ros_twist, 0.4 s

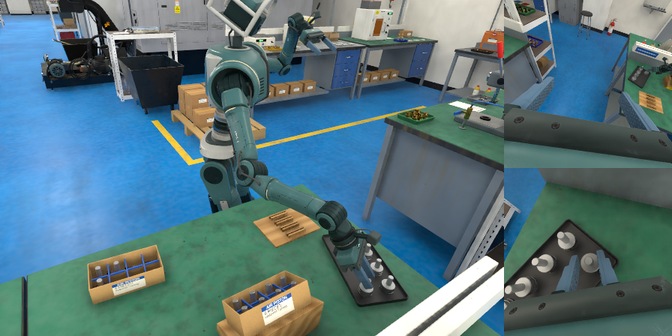R 493 -684 56, 58 -23 -79, -35 -94 1, 30. L 398 200 487, 68 -55 -48, -64 -76 -4, 110. Base. Camera 212 -1292 726, -7 86 -51, 99 10 4

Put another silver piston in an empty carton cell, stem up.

right_twist: {linear: {x: 0.000, y: 0.000, z: 0.000}, angular: {x: -0.02, y: 0.00, z: 0.02}}
right_gripper: {position: 0.002}
left_twist: {linear: {x: 0.000, y: 0.000, z: 0.000}, angular: {x: 0.00, y: 0.00, z: 0.00}}
left_gripper: {position: 0.110}
cmd_vel: {linear: {x: 0.000, y: 0.000}, angular: {z: 0.000}}
